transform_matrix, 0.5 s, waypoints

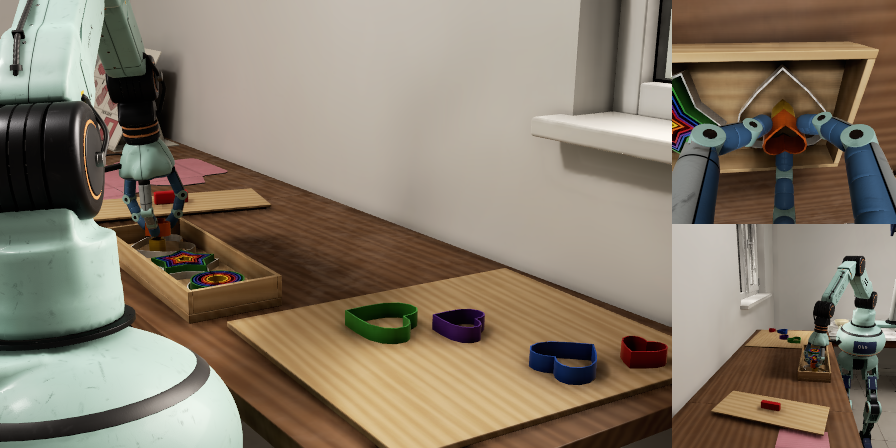R 515 -340 904, 5 -13 -99, 84 -53 12, 28, tips 0 -21 146, 19 11 146, -20 12 147. Base. Camera -955 249 1325, 81 -53 -26, -54 -84 0
matrix: 0.541 0.839 0.054 0.515 0.837 -0.531 -0.135 -0.340 -0.085 0.118 -0.989 0.904; gripper: 0.028; thumb: 0.000 -0.021 0.146; index: 0.019 0.011 0.146; middle: -0.020 0.012 0.147
base: 0.000 0.000 0.000

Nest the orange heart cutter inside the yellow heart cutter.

matrix: 0.545 0.837 0.053 0.516 0.834 -0.535 -0.138 -0.340 -0.087 0.119 -0.989 0.887; gripper: 0.013; thumb: 0.000 -0.016 0.145; index: 0.015 0.009 0.144; middle: -0.014 0.008 0.144
